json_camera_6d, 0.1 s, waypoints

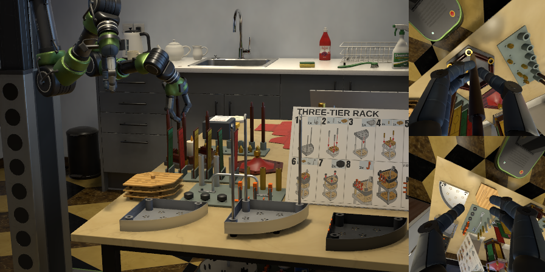R -270 -146 1896, 2 98 22, -22 -21 95, 45, tips 0 -31 145, 12 31 147, -12 31 147. L -93 -69 2444, 9 96 27, 84 -22 49, 2, tips 0 8 143, 12 -11 146, -12 -11 146. Base. Camera 639, -2 -97 -22
{"right": {"position": [-0.270, -0.146, 1.896], "rotation": [-0.976, 0.070, -0.206, -0.216, -0.211, 0.953], "gripper": 0.045, "thumb": [0.000, -0.031, 0.145], "index": [0.012, 0.031, 0.147], "middle": [-0.012, 0.031, 0.147]}, "left": {"position": [-0.093, -0.069, 2.444], "rotation": [-0.532, -0.186, 0.826, 0.842, -0.221, 0.492], "gripper": 0.002, "thumb": [0.000, 0.008, 0.143], "index": [0.012, -0.011, 0.146], "middle": [-0.012, -0.011, 0.146]}, "base": [0.000, 0.000, 0.000]}

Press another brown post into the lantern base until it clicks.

{"right": {"position": [-0.269, -0.146, 1.896], "rotation": [-0.976, 0.070, -0.206, -0.216, -0.211, 0.953], "gripper": 0.044, "thumb": [0.000, -0.032, 0.145], "index": [0.012, 0.030, 0.146], "middle": [-0.012, 0.030, 0.146]}, "left": {"position": [-0.101, -0.059, 2.442], "rotation": [-0.532, -0.179, 0.827, 0.844, -0.195, 0.500], "gripper": 0.000, "thumb": [0.000, 0.001, 0.140], "index": [0.012, -0.002, 0.142], "middle": [-0.012, -0.005, 0.143]}, "base": [0.000, 0.000, 0.000]}
